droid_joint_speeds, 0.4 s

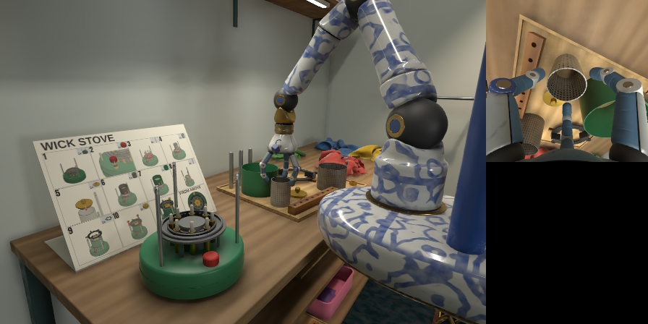R joints 35 28 25 122 -19 34 16, 436 -92 96, 1 1 -100, 98 -22 1, 78, tips 0 -46 147, 41 24 147, -41 24 147. Torso joints 573. Base. Camera -51 717 394, 60 -76 -25, -78 -63 1

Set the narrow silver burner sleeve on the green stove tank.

[-0.06, 0.08, -0.06, 0.00, -0.05, -0.07, 0.06, 0.54, 0.000, 0.016, 0.000, -0.012, -0.008, 0.000, 0.012, -0.008, 0.000, 0.000, 0.000, 0.000, 0.000]
